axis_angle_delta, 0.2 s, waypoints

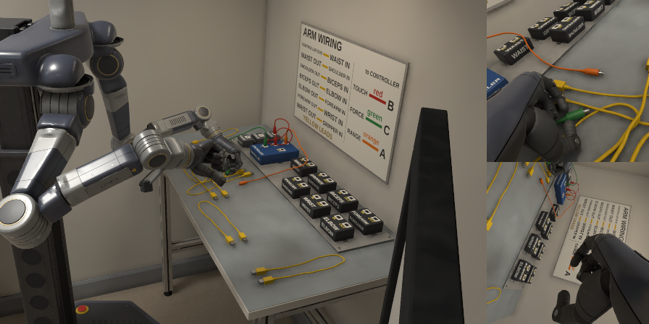R 460 -237 1053, 85 0 -53, 0 100 0, 23, tips 16 20 106, 16 74 107, 7 43 74, -10 40 66, -22 39 60. L 477 276 802, 1 -39 -92, -95 29 -13, 6, tips 18 -31 105, 19 -61 106, 6 -43 73, -10 -40 65, -21 -39 59. Base. Camera 434 -1372 1637, 5 90 -43, 100 -4 3

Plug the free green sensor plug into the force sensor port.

right position: 0.0 0.0 0.0; rotation: 0.99 0.15 -0.03 0.1; gripper: 2.4; thumb: 0.0 0.0 0.0; index: 0.0 0.0 0.0; middle: 0.0 0.0 -0.1; ring: 0.0 0.0 0.0; little: 0.0 0.0 0.0
left position: -0.4 -0.6 -0.6; rotation: 0.02 0.94 -0.35 0.5; gripper: 0.2; thumb: 0.0 0.1 0.1; index: -0.1 -0.3 0.2; middle: 0.0 0.0 0.1; ring: 0.0 0.0 0.1; little: 0.0 0.0 0.1
base: 0.0 0.0 0.0
